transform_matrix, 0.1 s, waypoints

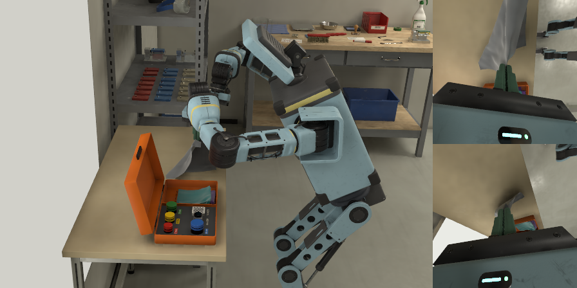R 438 -112 172, 18 33 -93, -95 29 -9, 2. L 486 55 168, 3 -22 -98, -95 29 -9, 2. Base. Camera 379 2057 1052, 1 -91 -41, -100 -3 3
right matrix: -0.235 -0.954 0.183 0.438 -0.899 0.286 0.332 -0.112 -0.369 -0.087 -0.925 0.172; gripper: 0.002
left matrix: -0.298 -0.954 0.027 0.486 -0.934 0.285 -0.215 0.055 0.197 -0.089 -0.976 0.168; gripper: 0.002
base: 0.000 0.000 0.000

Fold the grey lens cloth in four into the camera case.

right matrix: -0.328 -0.919 0.218 0.433 -0.863 0.385 0.327 -0.097 -0.385 -0.081 -0.919 0.198
left matrix: -0.400 -0.917 -0.007 0.498 -0.893 0.391 -0.225 0.063 0.209 -0.084 -0.974 0.195
